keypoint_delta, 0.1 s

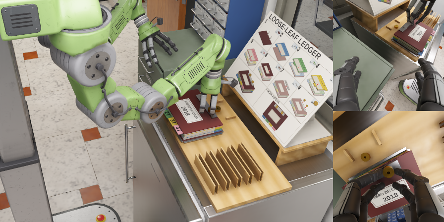R 193 932 1116, 0 100 1, -11 1 -99, 23, tips 19 -19 147, 18 20 147, -18 16 147, -18 -16 147. L 30 895 1386, 56 69 -46, -54 -12 -83, 126, tips 18 74 147, 18 -74 147, -18 -74 147, -18 74 147. Base. Camera 1015, 3 65 76, 100 -5 0

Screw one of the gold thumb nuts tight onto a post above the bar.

R500501499495500482504499515t500511495i500483493m500485493r500515493 L500500500500500501500501501 B500500500
